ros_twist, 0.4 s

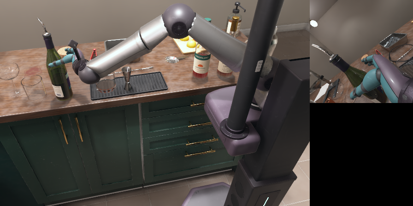R 417 698 207, 48 84 -26, 87 -50 0, 96, tips 15 -12 123, 21 106 124, 4 106 125, -13 107 122, -28 104 102. Camera -548 518 740, 74 -16 -65, -22 -98 0

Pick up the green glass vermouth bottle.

twist: {linear: {x: 0.031, y: 0.055, z: -0.132}, angular: {x: 0.00, y: 0.00, z: 0.00}}
gripper: {position: 0.096}
thumb: {thumb_x: 0.000, thumb_y: 0.000, thumb_z: 0.000}
index: {index_x: 0.000, index_y: 0.000, index_z: 0.000}
middle: {middle_x: 0.000, middle_y: 0.000, middle_z: 0.000}
ring: {ring_x: 0.000, ring_y: 0.000, ring_z: 0.000}
little: {little_x: 0.000, little_y: 0.000, little_z: 0.000}
